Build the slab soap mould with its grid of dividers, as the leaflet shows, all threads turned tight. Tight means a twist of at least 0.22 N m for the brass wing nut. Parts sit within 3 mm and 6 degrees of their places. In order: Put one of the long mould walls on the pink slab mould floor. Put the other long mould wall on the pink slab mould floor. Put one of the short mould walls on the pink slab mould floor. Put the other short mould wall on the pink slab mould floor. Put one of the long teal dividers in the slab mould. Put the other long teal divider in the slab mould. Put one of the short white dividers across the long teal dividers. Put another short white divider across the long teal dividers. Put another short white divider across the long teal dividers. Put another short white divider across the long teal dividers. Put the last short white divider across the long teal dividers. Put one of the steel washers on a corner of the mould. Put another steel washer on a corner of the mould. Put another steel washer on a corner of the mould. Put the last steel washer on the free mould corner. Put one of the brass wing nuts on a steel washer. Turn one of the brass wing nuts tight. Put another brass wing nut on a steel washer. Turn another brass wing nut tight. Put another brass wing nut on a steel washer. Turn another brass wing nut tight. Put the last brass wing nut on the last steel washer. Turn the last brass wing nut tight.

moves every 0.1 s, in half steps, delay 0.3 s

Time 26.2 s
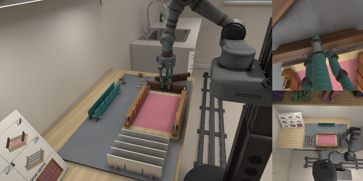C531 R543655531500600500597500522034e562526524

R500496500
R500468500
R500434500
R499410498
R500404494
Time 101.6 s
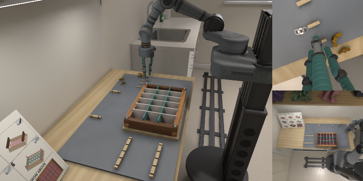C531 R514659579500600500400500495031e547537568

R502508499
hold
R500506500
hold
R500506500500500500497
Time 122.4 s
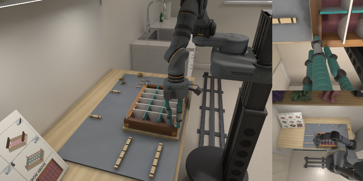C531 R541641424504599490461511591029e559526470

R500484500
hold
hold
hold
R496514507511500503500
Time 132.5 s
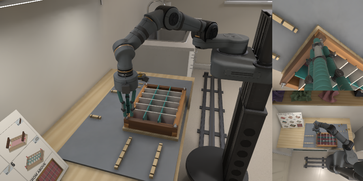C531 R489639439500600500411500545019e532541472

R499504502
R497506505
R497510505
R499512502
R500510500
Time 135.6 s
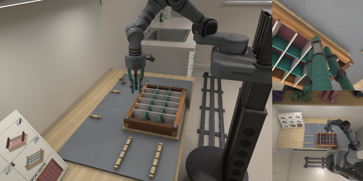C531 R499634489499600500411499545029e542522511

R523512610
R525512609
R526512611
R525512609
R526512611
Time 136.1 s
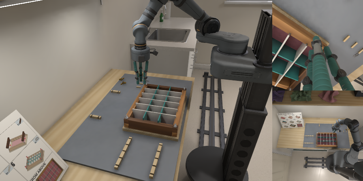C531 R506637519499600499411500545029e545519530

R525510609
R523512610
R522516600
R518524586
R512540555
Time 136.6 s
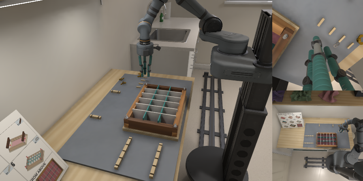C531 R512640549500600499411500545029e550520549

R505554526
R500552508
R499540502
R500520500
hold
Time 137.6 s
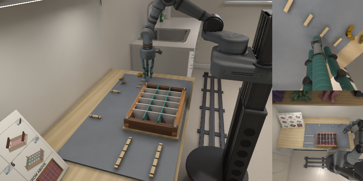C531 R516655566500600500411500545029e546530559

R502534499
R499520498
R498512499
R500508500
hold
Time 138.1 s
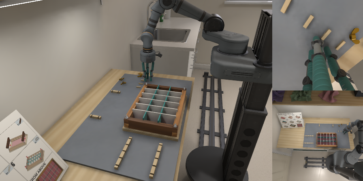C531 R516661566500600500411500545029e544536560

R500506500500500500489
hold
hold
hold
R498504501
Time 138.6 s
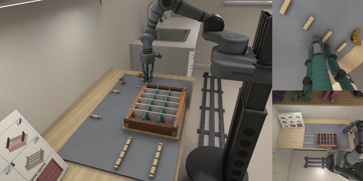C531 R516662565500600500411500545028e544536560

hold
R498500501
R498480501
R503456497
R524446474
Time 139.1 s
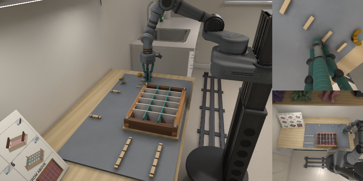C531 R516662565500600500411500545019e544536560

R546452449
R561464429
R570474418499500498500
R575476414
R575476414
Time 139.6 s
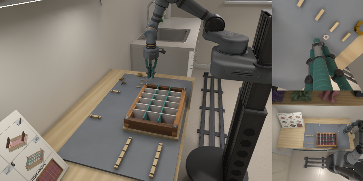C531 R524650556499600500411499545019e551523553

R575476414
R575476412e556470442
R573476413
R575476414
R573476415e583486456
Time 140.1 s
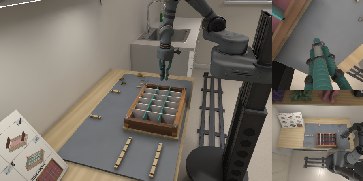C531 R544644533499600501411499545019e563513536

R570478416e588490465
R571478421e569490464
R559484435
R531502456
R514518477
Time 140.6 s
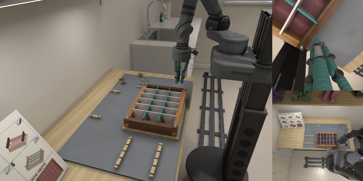C531 R564637511499600501411499545019e582508524

R505516490
hold
hold
hold
hold
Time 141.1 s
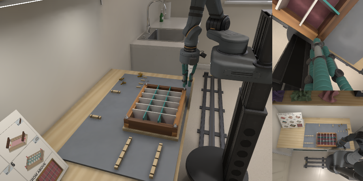C531 R569639505500600500411500545019e584509519

R502504499
R504510499
R502512499
R500512500
R499508498
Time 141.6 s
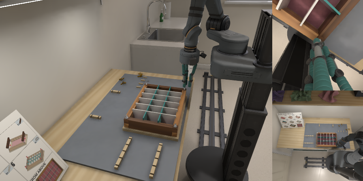C531 R569640505500600500411500545019e583510518

hold
hold
hold
R500504500
R500510500
R500514500
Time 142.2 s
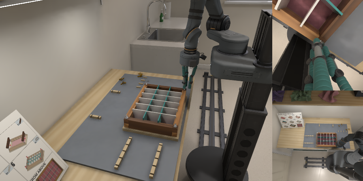C531 R569641504500600500411500545019e582511517

R500516500500500500510
R500512500
hold
hold
R500496500
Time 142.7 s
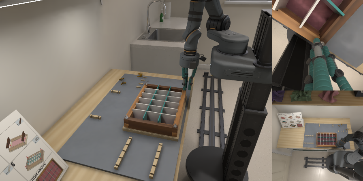C531 R569645505500600500411500545021e580514515

R500466500
R497440505
R479452527
R457482552502500499497
R437510570
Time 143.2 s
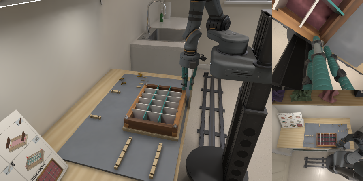C531 R569640504500600500411500545029e584508520

R429526580
R429530585
R429530587
R427530587501500502500
R427530585e461538559
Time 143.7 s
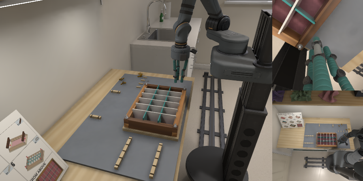C531 R555639520501600500411501545026e573511532

R427530585
R427530587
R427530585
R428530583
R435526573
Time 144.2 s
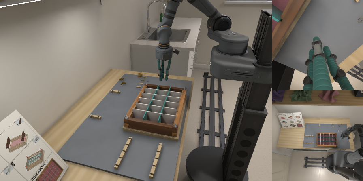C531 R536647543501600499411501545026e560521547

R447522563
R459518547
R470512534
R484506517
hold
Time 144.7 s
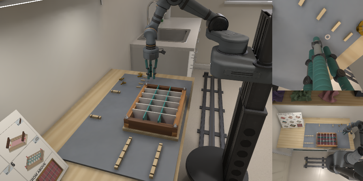C531 R519654562501600499411501545026e551532559

hold
hold
R500520500
R500536500
R500534500
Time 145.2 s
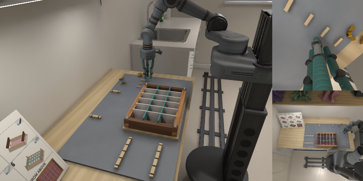C531 R516655565500600500411500545026e550533560

R498522501
R500512500
R500506500
R500506500
R500506500500500500490
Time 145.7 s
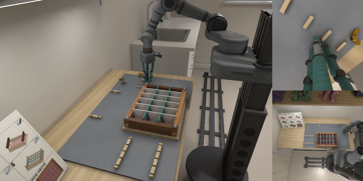C531 R516662566500600500411500545026e547538560

R500506500500500500490
R500506500500500500490
R500506500500500500491
hold
hold
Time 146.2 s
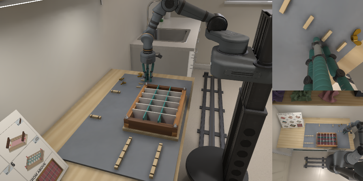C531 R516662565500600500411500545018e547538560

R500500500
R500480500
R501456496
R499440467
R493440433
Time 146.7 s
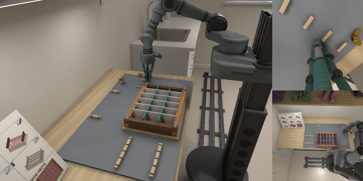C531 R516661566500600500411500545015e548537560

R490448405
R488454393
R489456389
R490456393e506476434
R491462403e509482443
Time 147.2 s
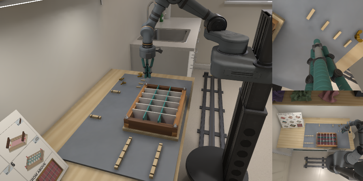C531 R514646547499600500411499545015e551525547

R492470419
R493492446
R496512472
R499514490
hold
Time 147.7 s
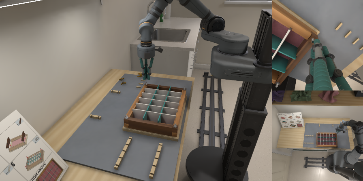C531 R512637523500600501411499545015e552520533

hold
hold
R501504502
R501508504
R501512504
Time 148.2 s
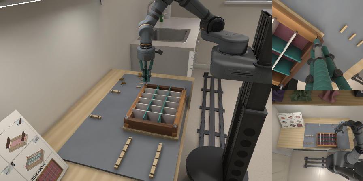C531 R512639522500600500411500545015e551521532

R501512502
R498508501
hold
R500500500
hold
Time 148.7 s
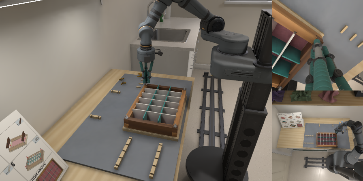C531 R512641523500600500411500545015e550522532

hold
R500504500
R500510500
R500516500
R500518500500500500510
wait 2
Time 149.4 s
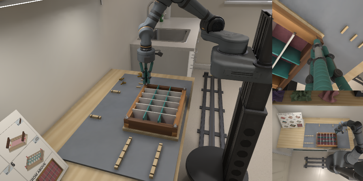C531 R512643523500600500411500545015e549524532

hold
R500496500
R500466500
R495440504500502500500
R471458523500518500500
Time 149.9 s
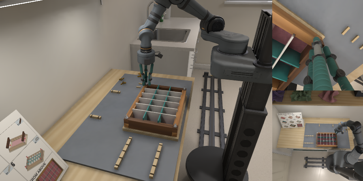C531 R512645523500600500411500545025e549524532

R444494545500538500534
R420528562499560498500
R410546569499576498500
R410552569502584499500
R412550569502586501500
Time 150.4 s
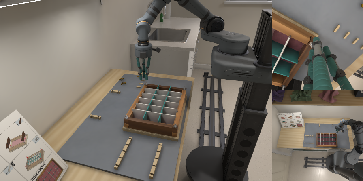C531 R504637529500600500421500562026e545525537

R420544562503572503500
R430540555501556504500
R445530541501538504500
R463520529503522503500
R479510514503510503500
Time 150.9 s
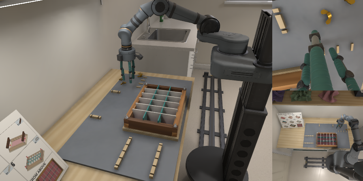C531 R481650547502600500481501598059e528545544

hold
hold
hold
R498522501
R496540501500498500500
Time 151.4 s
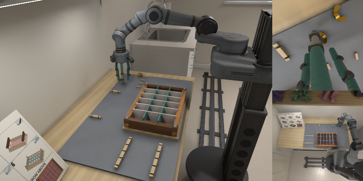C531 R475654552500600500496500600059e526551545

R496538499
R498522499
R500510500
R502504501
hold
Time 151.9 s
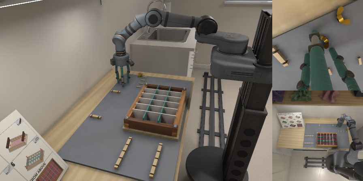C531 R474661552500600500495500600059e524556545

R500502500500500500482
hold
R500502500
hold
hold
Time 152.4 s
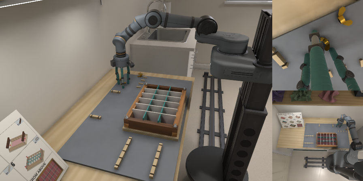C531 R474662552500600500495500600057e524556545

hold
hold
hold
R499498498498500501506
R505476488494502502500
R509456474487506506500e524456512
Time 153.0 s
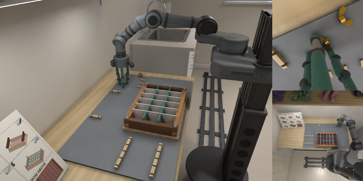C531 R474662552500600500495500600045e524556545

R516464456468512511500e543462535
R523486441451518516500
R520496440440520517500
R519498443436520516500
R517498443434520515500
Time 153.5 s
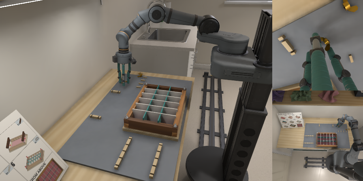C531 R478655543491598480503520598045e532549552

R516498446435520514500
R516498446435518512500
R516496446434516510500
R514496448440512509500
R515496450448510508500
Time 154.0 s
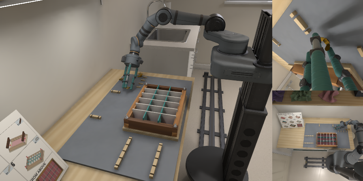C531 R483655528473570434513571569045e542561567

R515498458462508505500
R513498467474504503500
R507498481486502502500
hold
hold
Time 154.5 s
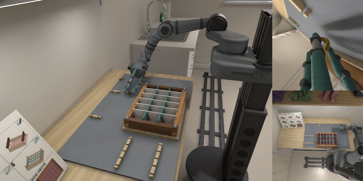C531 R487654516464537414513593534045e546579570

hold
R500508500500500500510
R500516500
R502518499
R502514499
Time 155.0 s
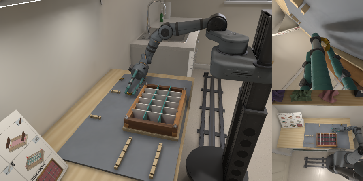C531 R487655515463534414513594532046e546580570

R501508502
R502506506500500500490
R502504506
R502500506
hold
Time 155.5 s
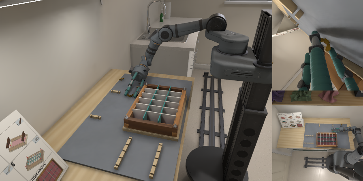C531 R487658516464534413513594532053e546583570

R501500502500500500514
hold
hold
hold
hold
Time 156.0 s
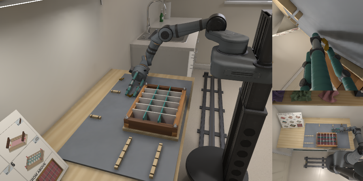C531 R488658517464534413513594532049e546584571

hold
R500500500
R500486500
R500470500
R500464500e506468500
R502472499501500498478e506472500
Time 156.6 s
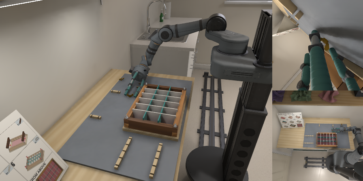C531 R488657517464534413513594532059e546582571

R499488498518500491500
R499502496535498484500
R498502494550498479500
R501508496559498475500
R502506499563498474500
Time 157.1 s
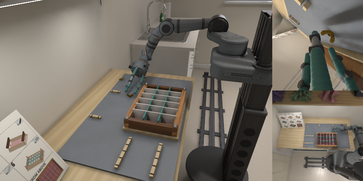C531 R487652517466548419519588544047e546568568

R501508502565500473500
R499506504563500474500
R499504502561500474500
R499504502557500475500
R498502501552500479500
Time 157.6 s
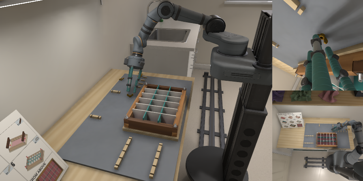C531 R488653517483589458534545582037e538541547

R498502501541500484500
R501500502532500487500
R501500504519500493500
hold
R501502502
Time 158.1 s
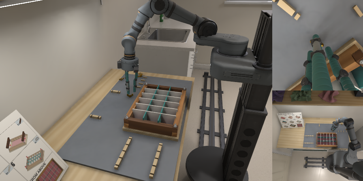C531 R488653517499600497539504592037e528535524

hold
R500502500502496499500
R498510499500472500500
R497520497500444500500
R497524497500438500500
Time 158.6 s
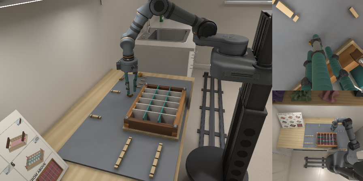C531 R488654517500600500538500593037e527536522

R496522495500448500500
R497518497500470500500
R499518498
R502514499500498500500
R501508502500500500472
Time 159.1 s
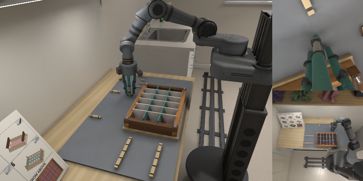C531 R487659516500600500494500600037e525540521

hold
R500500500
hold
hold
hold
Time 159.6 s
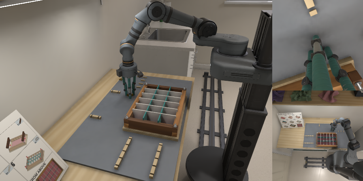C531 R487661516500600500493500600026e524542521

hold
hold
R500496500
R500468500
R501436498
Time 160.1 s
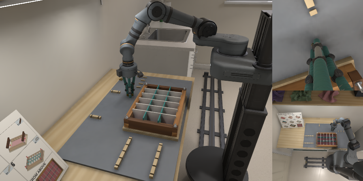C531 R487661516500600500493500600017e524542521

R511416487500498500500
R520414467500494500500
R534432438499478498500
R550458413501460498500
R559480400501448498500
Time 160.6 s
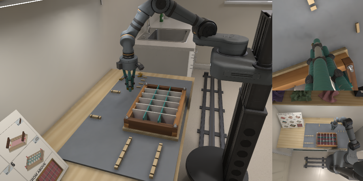C531 R489645513499600500491500600016e531529520

R562490395501440498500
R562494395499436498500
R562494395499432498500
R560496398499428498500
R560496396498426499500
